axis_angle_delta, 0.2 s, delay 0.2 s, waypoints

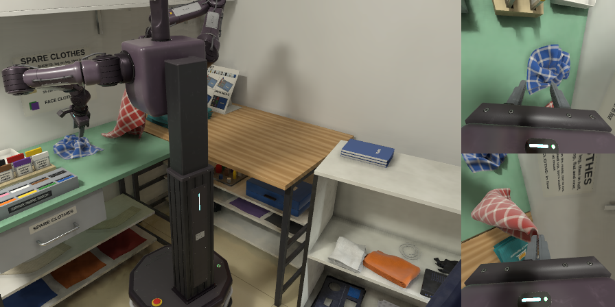R 480 -133 1248, 74 0 -67, 67 0 74, 3. L 463 231 961, 47 0 -88, 88 0 47, 50. Base. Camera -1259 814 1661, 67 -60 -43, -66 -75 2

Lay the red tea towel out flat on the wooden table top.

right position: 0.0 0.0 0.1; rotation: 0.45 -0.85 -0.25 0.1; gripper: 0.5
left position: 0.0 0.0 0.0; rotation: 0.79 0.07 -0.61 0.5
base: -4.6 3.6 -12.5
